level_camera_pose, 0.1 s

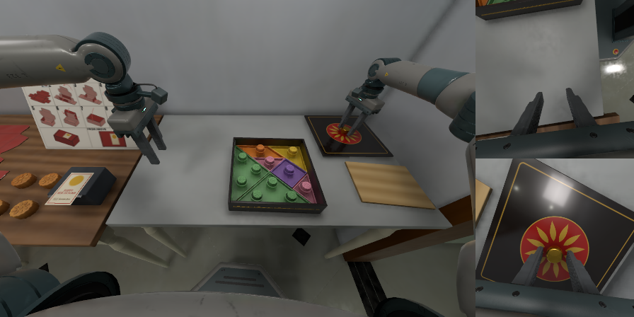R 510 471 596, 0 100 0, -29 0 96, 50. L -247 359 335, 0 100 0, -4 0 -100, 49. Base. Camera 1290, 0 75 66, 100 0 0
R628618399500600500471500596050 L438590334500600500496500400049 B500500500

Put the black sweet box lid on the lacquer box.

R628620399
